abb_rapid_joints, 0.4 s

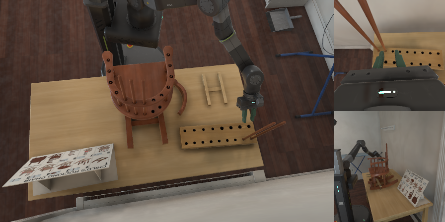R joints 31 64 59 -51 33 77, 657 -520 232, 22 -62 -76, -94 -33 0, 30. Torso joints 452. Base. Camera 231 -891 1303, 3 32 -95, 99 12 7
MoveAbsJ [31.2,64.4,59.5,-50.5,32.6,77.3], vmax, fine, tool0;
g_MoveTo 30.4;
Set_torso [452.3];
Set_base [0.0,0.0,0.0];

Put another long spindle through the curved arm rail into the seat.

MoveAbsJ [30.8,71.3,46.9,-43.8,35.7,68.5], vmax, fine, tool0;
